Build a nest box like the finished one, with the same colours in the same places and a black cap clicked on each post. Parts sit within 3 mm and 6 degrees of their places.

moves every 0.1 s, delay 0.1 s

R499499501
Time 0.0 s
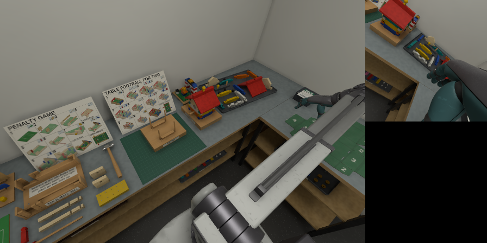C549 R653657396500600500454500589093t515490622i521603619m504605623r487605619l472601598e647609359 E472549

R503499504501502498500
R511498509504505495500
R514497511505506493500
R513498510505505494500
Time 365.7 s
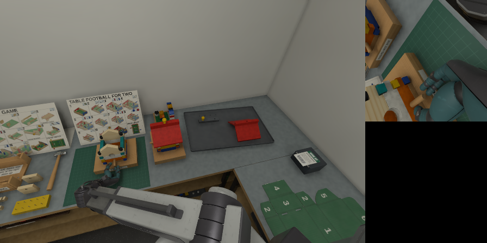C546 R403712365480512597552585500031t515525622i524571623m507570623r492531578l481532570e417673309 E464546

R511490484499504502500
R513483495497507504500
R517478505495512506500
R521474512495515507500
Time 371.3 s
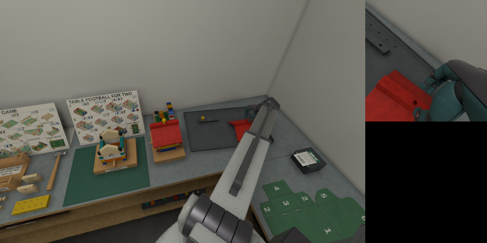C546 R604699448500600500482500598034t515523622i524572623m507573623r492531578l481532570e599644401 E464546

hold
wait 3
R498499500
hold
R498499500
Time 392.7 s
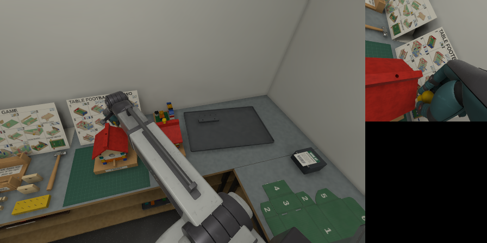C546 R409660398509599509418503557009t515535622i523560622m506558623r492529568l482531561e445611362 E464546

R475510487499495501500t499505498m500497498
R486511492
R495510498t499504499i500499500m500498499r500500499l501501501
R499506500t500504499r500501500l501501502
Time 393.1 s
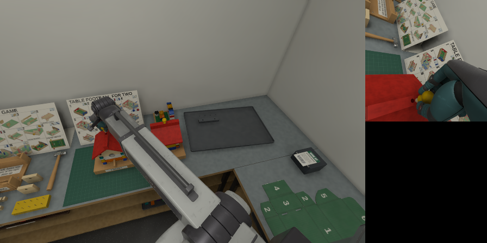C546 R397664392508599509414503551009t514535622i523560622m506558622r492529568l482531561e436614359 E464546

Rr500500501
R501500501l501500502
hold
hold
hold
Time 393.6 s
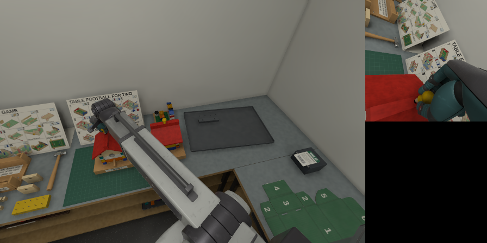C546 R397665391508599508414502551010t514535622i524560622m506558623r492530570l483531563e436615359 E464546

R501500502
hold
hold
R501500501
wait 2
R500502501502500498500t502509497i499497499m500496498r500500498l501500500
R500504502503500497500i499496499m500495498r500500496l501500498
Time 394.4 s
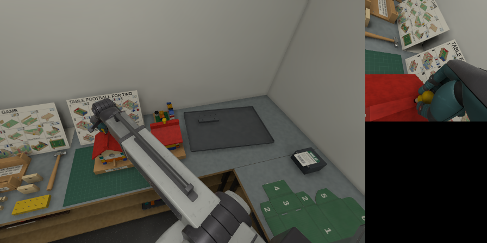C546 R397665392508599508414502551010t514535622i524560622m506558623r492530570l483531563e436615359 E464546

R499504501t502509497r500499496l501500497
R500503501r500499496l501500497
R501503501r500500496l501500497
R501503501
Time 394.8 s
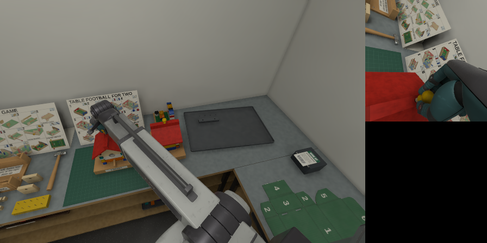C546 R397667392510599511414503551008t515535622i523560622m506558622r492529567l483531560e435617358 E464546

hold
Rt500509497r499500498
hold
hold
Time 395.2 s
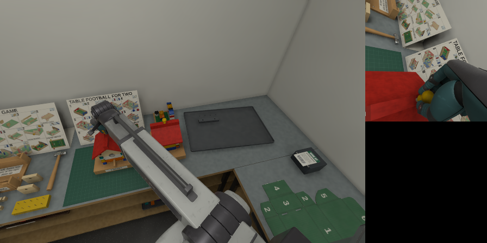C546 R397668392510599511414503552008t515535622i523560622m506558622r492529565l483531557e435617358 E464546

R500504502
R500507502499500499500
R500506501
R500503501t501507498i500497499m500496498
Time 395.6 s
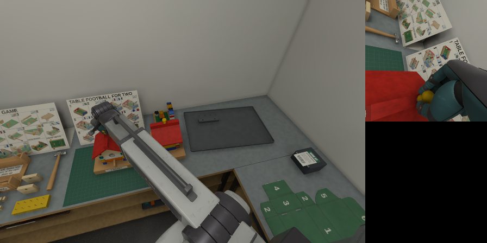C546 R397669392511599511414504552008t514536622i523560622m506558622r492529564l483531557e435618358 E464546

Rt500502500i500499500m500499500r500500499l501500500
Rt500499500i500501500m500501500r501500500l501500500
Rr499500500l500500501
Ri500501500m500501500r499500500l500500501
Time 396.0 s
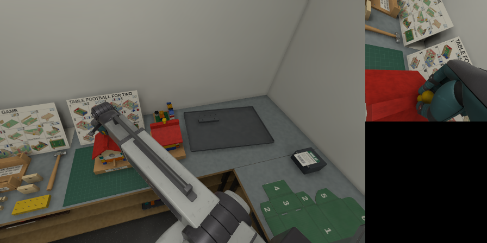C546 R397670392511599510414504551010t514534622i524560622m506558623r492529564l483531557e435619358 E464546

Rt500499500i500502500m500501500l500500501
Rt500497500i500507501m500503500l501500500
Rt500492500i500508500m500510500r500500503l501500503
Rt501491500i500510500m500511500r500501507l501500505
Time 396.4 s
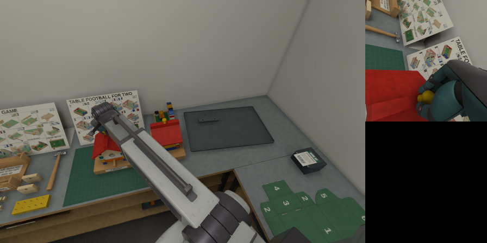C546 R397670392511599510414504551014t514533622i524563623m506560623r492529565l482531557e435619358 E464546

Ri500506500r500501505l500501509
Ri500502500m500505500r500501503l500501506
Ri500499500r500501503
Rm500501500r500501503l500501502
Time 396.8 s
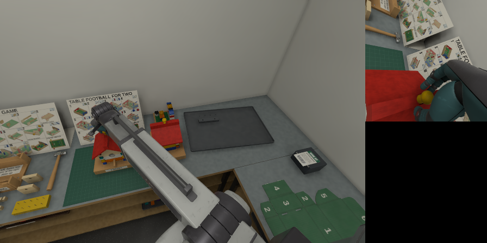C546 R397670392511599510414504551032t515525622i524572623m506571623r492530571l482531564e435619358 E464546

Rr499501503l500501502
Rm500499500r499501503l500501502
Rr500501503l500501502
Rl500501502
Rr500500502l500500504
hold
Rt500498500i500502500m500502500
R500494501t500495500i500505500m500505500
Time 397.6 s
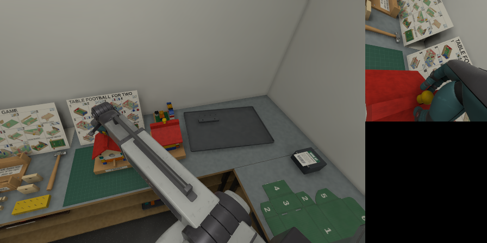C546 R397670392511599510414504551032t515524622i524571623m506571623r491531578l482532571e435619358 E464546

R501487501t500492500i500508500m500509500
R503479498t500493500i500507500
R507472494
R514467488
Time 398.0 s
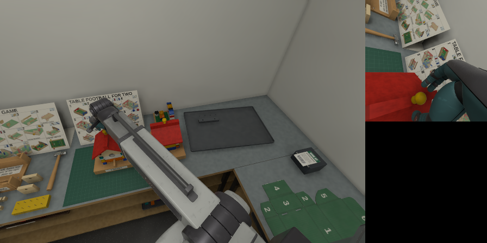C546 R398663391511599510414504551048t515517622i524579623m506579623r491531579l481532571e435614358 E464546

R519464483
R519466483
R516471486
R511480491
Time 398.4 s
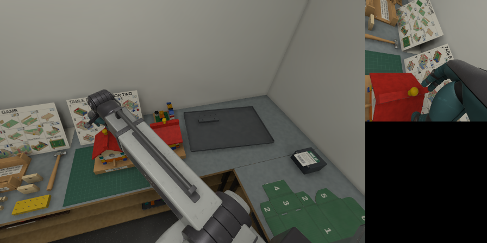C546 R405648384511599511414504552049t515516622i524580623m506580623r491531579l481532571e442602351 E464546

R507489495
R503495499
hold
R500500501
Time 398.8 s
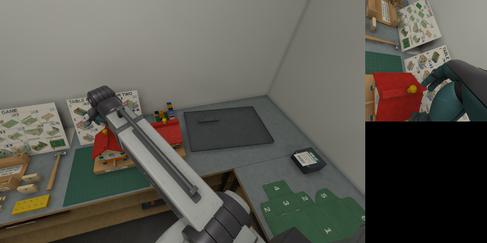C546 R407643382511599510414504552050t515515622i524580623m506580623r491531579l481532571e445597348 E464546

hold
hold
hold
hold
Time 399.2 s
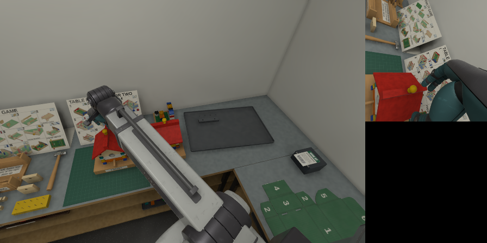C546 R407643382511599510414504552050t515515622i524580623m506580623r491531579l481532571e445597348 E464546

hold
hold
hold
hold
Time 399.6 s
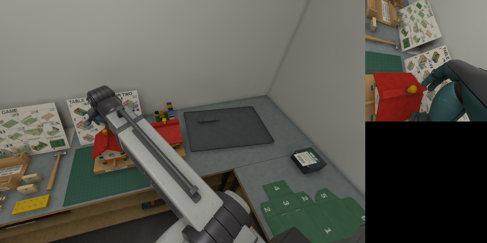C546 R407643382511599510414504552050t515515622i524580623m506580623r491531579l481532571e445597348 E464546

done
